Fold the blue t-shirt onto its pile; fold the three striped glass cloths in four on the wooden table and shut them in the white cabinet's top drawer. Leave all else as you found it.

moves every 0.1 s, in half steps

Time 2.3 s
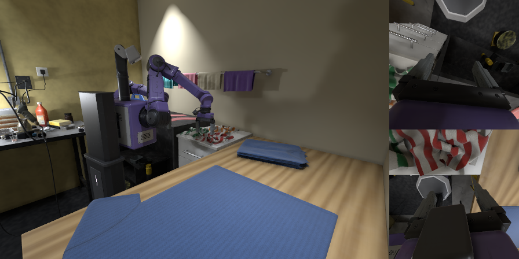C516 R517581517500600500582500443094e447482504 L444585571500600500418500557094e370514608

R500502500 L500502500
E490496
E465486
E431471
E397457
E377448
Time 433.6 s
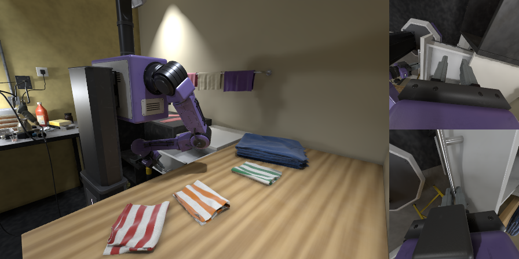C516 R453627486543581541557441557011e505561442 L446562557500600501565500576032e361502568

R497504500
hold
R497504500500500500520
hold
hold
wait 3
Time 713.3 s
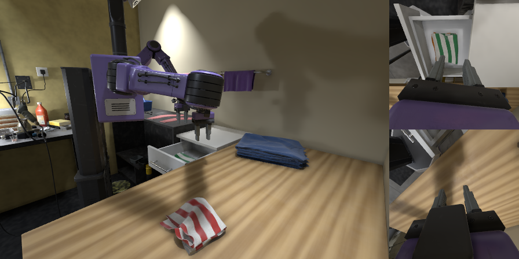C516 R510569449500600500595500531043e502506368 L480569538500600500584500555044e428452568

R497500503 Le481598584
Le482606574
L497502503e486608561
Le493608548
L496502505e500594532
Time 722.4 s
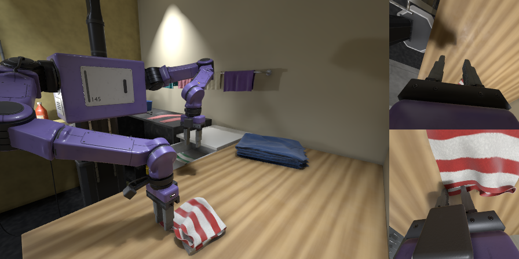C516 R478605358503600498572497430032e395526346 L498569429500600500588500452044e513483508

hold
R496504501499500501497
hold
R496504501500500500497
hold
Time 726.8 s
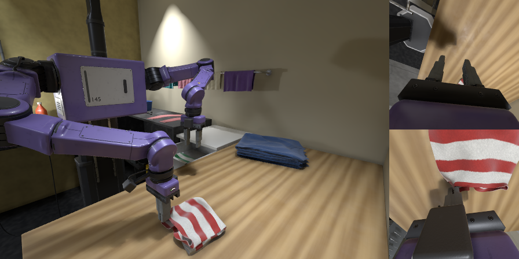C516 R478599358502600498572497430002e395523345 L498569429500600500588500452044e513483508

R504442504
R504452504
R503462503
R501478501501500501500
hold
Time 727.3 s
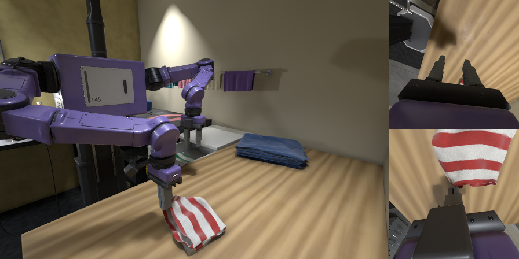C516 R479590358501600499572498430002e396519343 L498569429500600500588500452044e513484508

R499498501
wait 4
R496500501
hold
hold
R496502501
hold
hold
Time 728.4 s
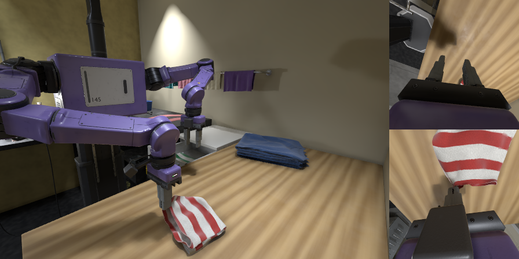C516 R479590358501600499572499430002e396519343 L498569429500600500588500452044e513484508

R503486503501500499500
R507468504503500497500
R515442505504500496500e510482502
R517424503507500496500e513478502
R515412505507500496500e511472500
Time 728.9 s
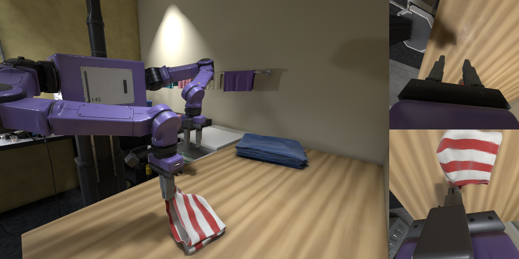C516 R481581359503600502572499430002e396516343 L498569429500600500588500452044e513484508

R510408504507500496500e509466497
R504406504509500494500e502464493
R499406501509500494500e497466491
R492406500509500494500
R487406501507500493500
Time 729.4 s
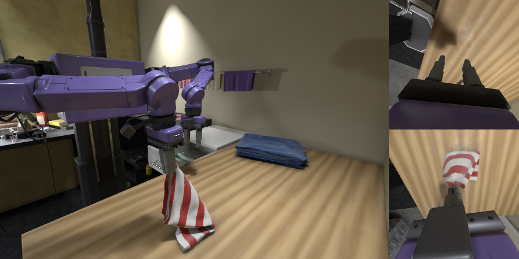C516 R482561359507599508572500430002e394508340 L498569429500600500588500452044e513483508

R484408501507500493500
R483408503507500493500e485468490
R480408502507500493500
R477410502507498493500
R476412504509498492500
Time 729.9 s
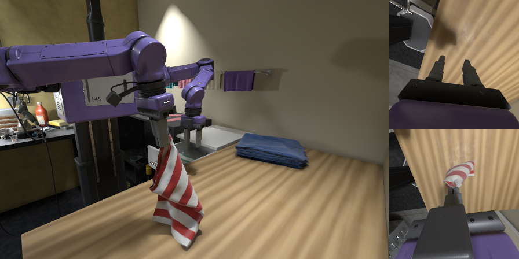C516 R479541359513598513572499430002e389499337 L498569429500600500588500452044e513483508

R470412507510500493500e478470491
R467412509510500493500e475476491
R462414512509500492500
R457416513509500492500
R455420513507500493500
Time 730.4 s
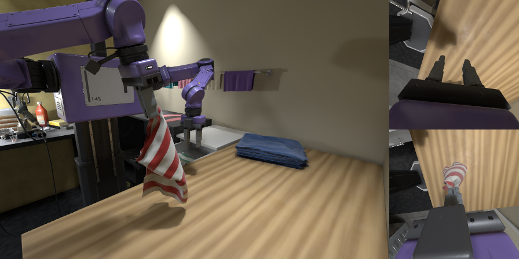C516 R472523361519596519572499430002e381492334 L498569429500600500588500452044e513483508

R460432513509500494500
R467448512
R480472508504500499500e497496500
R490488504
hold
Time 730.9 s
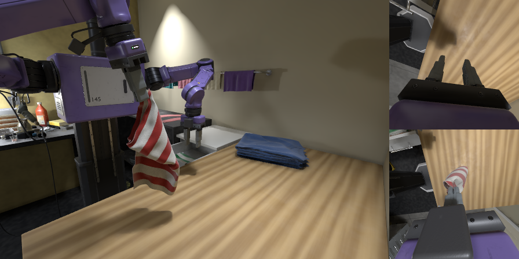C516 R467514362521595522572500430002e376488333 L498569429500600500588500452044e513483508

hold
hold
hold
hold
hold
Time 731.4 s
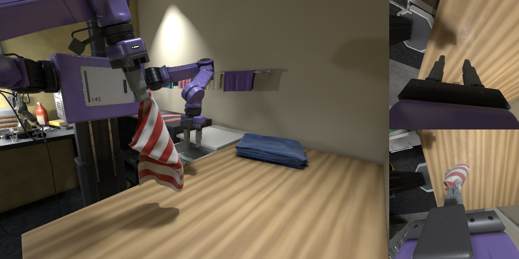C516 R467514362521595522572500430002e376488333 L498569429500600500588500452044e513483508

hold
hold
hold
hold
hold
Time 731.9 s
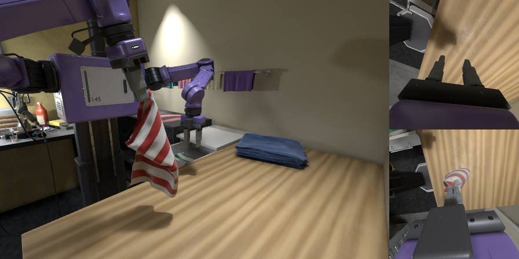C516 R467514362521595522572500430002e376488333 L498569429500600500588500452044e513483508

hold
hold
hold
hold
hold
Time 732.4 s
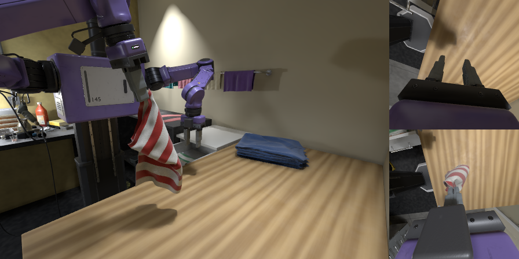C516 R467514362521595522572500430002e376488333 L498569429500600500588500452044e513483508

hold
hold
hold
hold
hold
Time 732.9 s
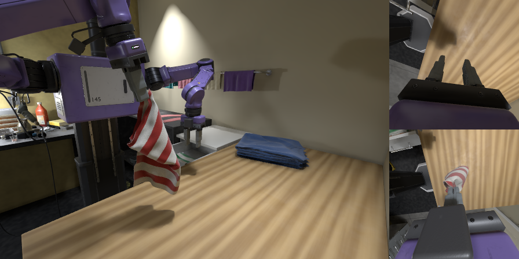C516 R467514362521595522572500430002e376488333 L498569429500600500588500452044e513483508

hold
hold
hold
hold
hold
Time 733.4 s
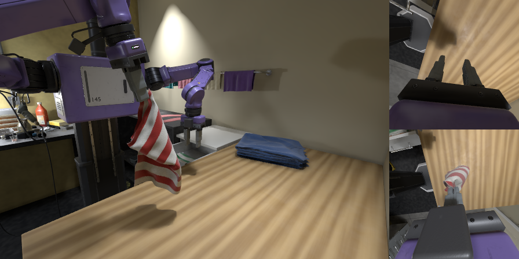C516 R467514362521595522572500430002e376488333 L498569429500600500588500452044e513483508

hold
hold
hold
hold
hold
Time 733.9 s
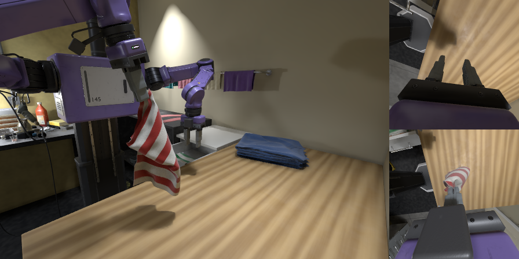C516 R467514362521595522572500430002e376488333 L498569429500600500588500452044e513483508

hold
hold
hold
hold
hold
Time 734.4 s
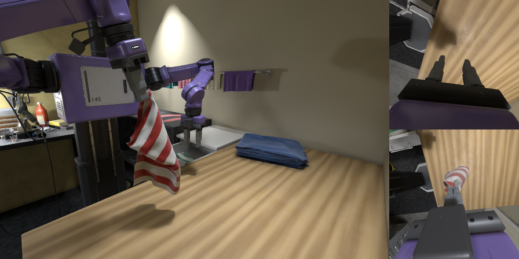C516 R467514362521595522572500430002e376488333 L498569429500600500588500452044e513483508

hold
hold
hold
hold
hold
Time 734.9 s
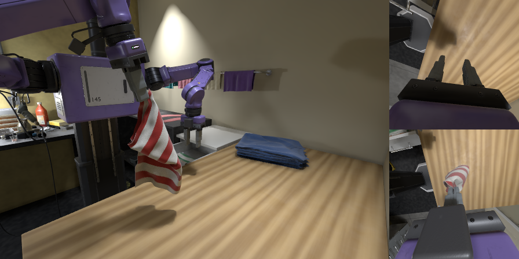C516 R467514362521595522572500430002e376488333 L498569429500600500588500452044e513483508

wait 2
R497500503499492499500 L500500500496502501500
R497500503497484500500 L501500499493502504500
R499500504496472501500 L501502496489504508500
R499500504494464503500 L503502494486504508500
R500498506493460501500 L504502493483506511500
